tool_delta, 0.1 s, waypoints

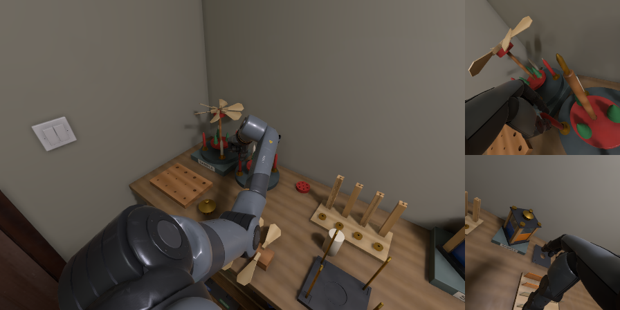R 554 322 0, 0 100 0, 81 0 59, 96, tips 17 -13 122, 29 106 123, 6 107 125, -18 107 121. L 29 523 714, 0 100 3, 48 2 -88, 1, tips 17 -33 123, 24 -57 125, 6 -44 65, -13 -42 58. Base. Head 54 36. Camera 1471, 0 59 81, 100 0 0

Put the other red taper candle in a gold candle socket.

R501500500t500500500 L502499507499500500499t502493498i499507498m500500500r500500500 B500500500 E495501
